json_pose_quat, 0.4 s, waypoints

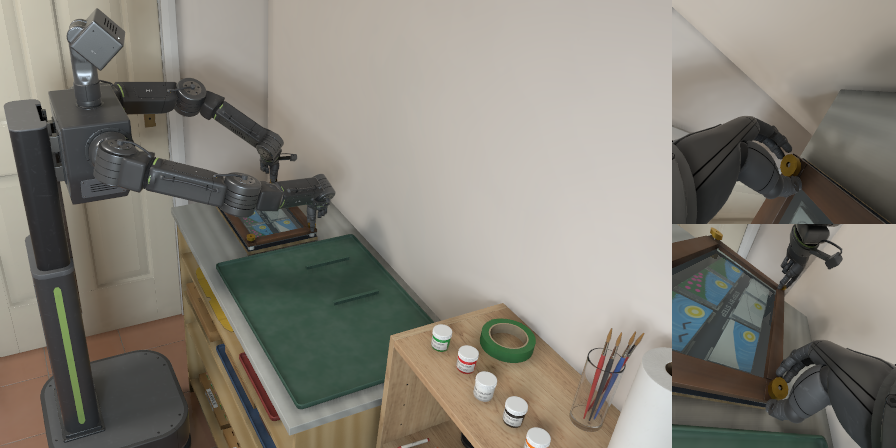R 641 -152 894, 0 0 -100, 38 92 0, 30, tips 12 18 105, 20 61 105, 5 61 105, -9 34 55, -18 33 50. L 637 159 895, 0 0 -100, -37 -93 0, 31, tips 11 -17 105, 20 -60 105, 5 -61 105, -8 -34 55, -18 -33 49. Base. Camera -143 -1773 2000, 40 75 -52, 90 -44 6
{"right": {"position": [0.641, -0.152, 0.894], "rotation": [0.002, -0.195, -0.981, 0.000], "gripper": 0.030, "thumb": [0.012, 0.018, 0.105], "index": [0.020, 0.061, 0.105], "middle": [0.005, 0.061, 0.105], "ring": [-0.009, 0.034, 0.055], "little": [-0.018, 0.033, 0.050]}, "left": {"position": [0.637, 0.159, 0.895], "rotation": [0.002, -0.982, 0.188, -0.001], "gripper": 0.031, "thumb": [0.011, -0.017, 0.105], "index": [0.020, -0.060, 0.105], "middle": [0.005, -0.061, 0.105], "ring": [-0.008, -0.034, 0.055], "little": [-0.018, -0.033, 0.049]}, "base": [0.000, 0.000, 0.000]}

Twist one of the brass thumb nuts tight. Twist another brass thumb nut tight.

{"right": {"position": [0.640, -0.151, 0.894], "rotation": [0.001, -0.178, -0.984, -0.002], "gripper": 0.029, "thumb": [0.012, 0.020, 0.105], "index": [0.021, 0.060, 0.105], "middle": [0.005, 0.059, 0.105], "little": [-0.017, 0.033, 0.050]}, "left": {"position": [0.636, 0.159, 0.894], "rotation": [0.000, -0.986, 0.169, 0.002], "gripper": 0.029, "thumb": [0.013, -0.020, 0.105], "index": [0.020, -0.059, 0.105], "middle": [0.005, -0.059, 0.105], "little": [-0.018, -0.033, 0.050]}, "base": [0.000, 0.001, 0.000]}
